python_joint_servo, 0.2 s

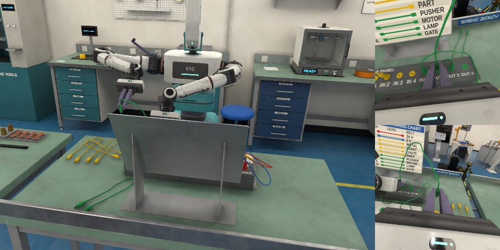R joints 116 63 -113 130 -145 63 85, 573 -245 247, 90 1 -44, 2 -100 0, 13. L joints 97 -1 -109 63 -122 60 80, 706 -30 123, 73 0 -68, 1 -100 1, 12. Torso joints 356. Base. Camera 1823 280 725, -91 -15 -39, -18 98 3
right.servo_j([2.033, 1.097, -1.977, 2.277, -2.535, 1.106, 1.479])
right.gripper.move(0.013)
left.servo_j([1.700, -0.018, -1.904, 1.100, -2.135, 1.041, 1.404])
left.gripper.move(0.012)
torso.move(0.356)
base.move(0.000, 0.000, 0.000)

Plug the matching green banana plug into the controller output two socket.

right.gripper.move(0.000)
left.servo_j([1.698, -0.019, -1.904, 1.097, -2.134, 1.041, 1.403])
left.gripper.move(0.000)
